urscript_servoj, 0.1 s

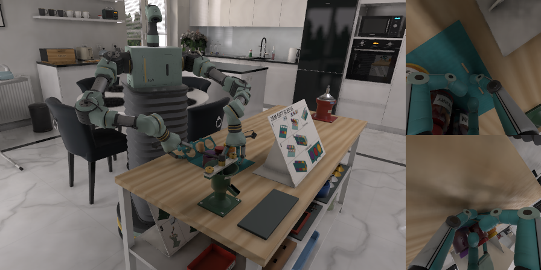R joints 60 30 -82 94 -105 62 105, 460 9 23, -10 64 -76, -31 71 63, 9, tips 0 0 147, 16 10 108, -17 10 108. L joints 70 27 -81 72 -146 96 39, 620 202 20, 16 7 -98, 91 37 17, 9, tips 0 0 146, 16 -10 108, -16 -10 109. Torso joints 363. Base. Camera 1528 -417 566, -84 41 -36, 43 90 3
servoj([1.0507, 0.5277, -1.4320, 1.6341, -1.8292, 1.0830, 1.8377]) # right
rq_move(238) # right
set_thumb([0.000, 0.000, 0.147]) # right
set_index([0.016, 0.010, 0.108]) # right
set_middle([-0.017, 0.010, 0.108]) # right
servoj([1.2160, 0.4734, -1.4138, 1.2529, -2.5404, 1.6715, 0.6774]) # left
rq_move(238) # left
set_thumb([0.000, 0.000, 0.146]) # left
set_index([0.016, -0.010, 0.108]) # left
set_middle([-0.016, -0.010, 0.109]) # left
set_torso([0.363])
set_base([0.000, 0.000, 0.0000])

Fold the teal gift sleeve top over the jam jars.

servoj([1.0546, 0.5219, -1.4287, 1.6206, -1.8252, 1.0856, 1.8378]) # right
rq_move(237) # right
set_thumb([0.000, 0.001, 0.146]) # right
set_middle([-0.016, 0.010, 0.109]) # right
servoj([1.1918, 0.4631, -1.4109, 1.2272, -2.5454, 1.6403, 0.6804]) # left
rq_move(239) # left
set_thumb([0.000, -0.001, 0.146]) # left
set_index([0.016, -0.009, 0.108]) # left
